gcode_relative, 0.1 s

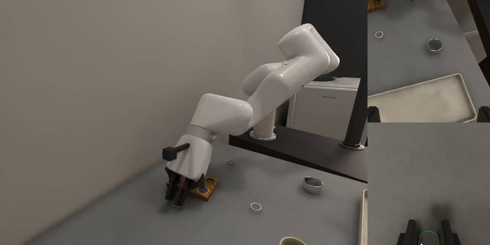R 716 -212 35, 66 12 -75, 17 -98 0, 24. L 466 199 220, -11 -66 -74, -99 12 4, 89. Camera 960 126 385, -60 -72 -35, -76 65 -5

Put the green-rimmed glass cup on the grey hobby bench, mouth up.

T1 G91 G1 X0.0 Y0.0 Z0.0 A0.0 B0.0 C0.0 S45.4
